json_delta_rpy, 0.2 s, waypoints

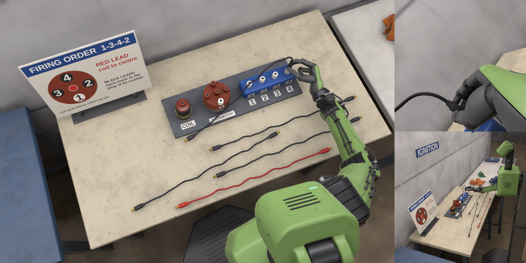R 533 -472 109, 79 61 -4, 61 -79 6, 10, tips 15 35 124, 23 60 125, 6 59 124, -10 43 56. Base. Camera 140 136 1242, 28 -15 -95, -47 -88 0

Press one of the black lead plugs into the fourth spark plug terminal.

{"arm": {"position": {"x": 0.5, "y": -0.5, "z": -0.7}, "rotation": {"roll": 0.0, "pitch": 0.1, "yaw": 0.2}, "grip": 0.00, "thumb": {"thumb_x": 2.9, "thumb_y": 28.0, "thumb_z": -12.0}, "index": {"index_x": -2.2, "index_y": -15.0, "index_z": -6.0}, "middle": {"middle_x": -0.6, "middle_y": -12.4, "middle_z": -6.2}, "ring": {"ring_x": 0.0, "ring_y": 0.0, "ring_z": -0.1}}}
